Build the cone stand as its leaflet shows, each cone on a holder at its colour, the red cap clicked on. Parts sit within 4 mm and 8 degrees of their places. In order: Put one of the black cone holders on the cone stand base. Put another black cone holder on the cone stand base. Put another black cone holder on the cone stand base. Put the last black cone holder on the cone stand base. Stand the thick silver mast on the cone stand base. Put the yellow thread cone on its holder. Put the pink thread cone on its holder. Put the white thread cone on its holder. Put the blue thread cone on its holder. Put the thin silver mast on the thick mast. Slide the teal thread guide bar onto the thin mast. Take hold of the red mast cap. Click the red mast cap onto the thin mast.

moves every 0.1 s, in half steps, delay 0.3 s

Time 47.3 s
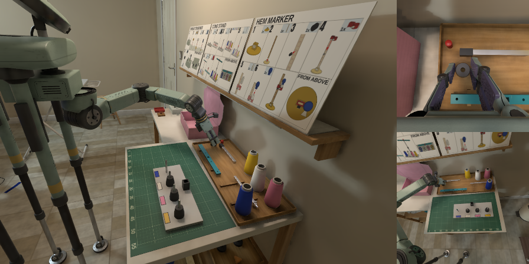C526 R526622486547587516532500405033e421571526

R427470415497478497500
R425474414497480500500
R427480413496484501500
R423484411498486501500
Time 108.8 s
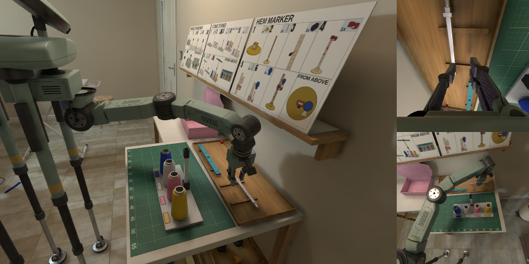C526 R543618400506596527406514470030e470563441

R500500500500500500500
hold
hold
R515510503
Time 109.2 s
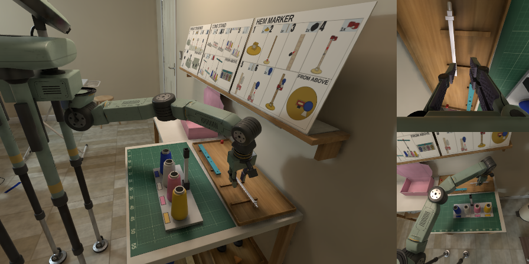C526 R543619399507596528406516470030e470563440

R529520506
R533532508
R531536508
R518534506
R507528502
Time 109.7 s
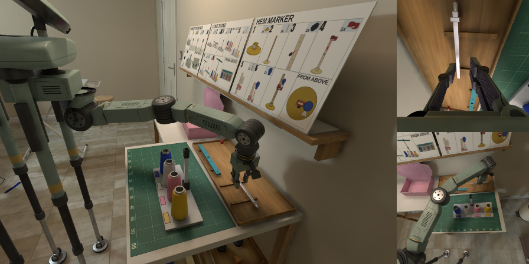C526 R547622400507596528406515470030e470565437

R502518499
hold
hold
R500498500500500500470
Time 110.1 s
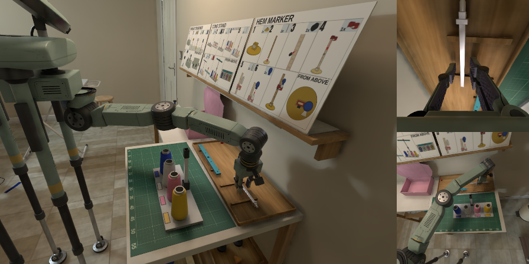C526 R550628401507596528406515470030e470570432

hold
hold
R500500500
hold
hold
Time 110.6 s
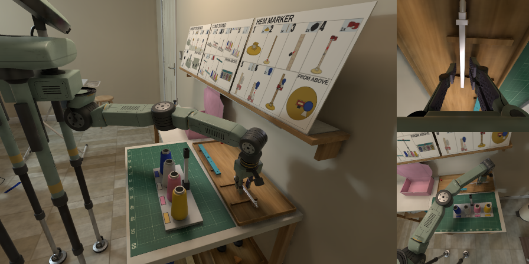C526 R551629401507596528406515470025e470570432

hold
hold
hold
hold
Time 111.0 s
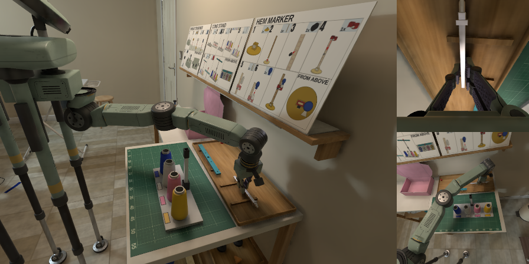C526 R551628401507596528406515470010e470570432

R500484500
R500466500499500498500
R490454498490502495500
R479452497481504490500
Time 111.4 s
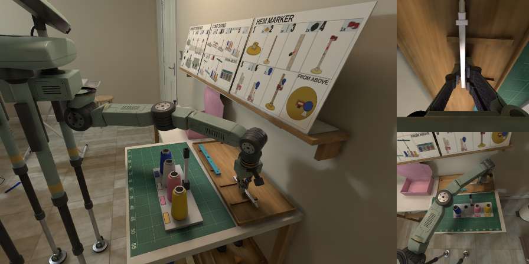C526 R550628401507596528406515470009e470570432

R466444498471508485500
R455436497463512482500
R446426496455512481500
R439418497447512482500e459494654
